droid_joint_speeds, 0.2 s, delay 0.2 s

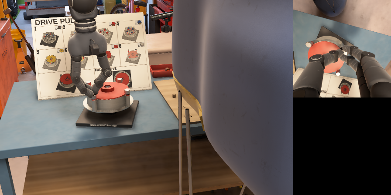R joints 88 -8 -102 97 -79 -3 100, 552 283 120, 0 -1 -100, -8 100 -1, 0, tips 0 -8 175, 15 10 178, -15 4 176. Torso joints 864. Camera -428 410 534, 87 -26 -42, -30 -95 -2

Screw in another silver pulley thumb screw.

[0.01, 0.03, -0.01, 0.03, 0.03, 0.02, 1.74, 1.00, 0.000, 0.000, 0.000, 0.000, 0.000, 0.000, 0.000, 0.000, 0.000, 0.002]
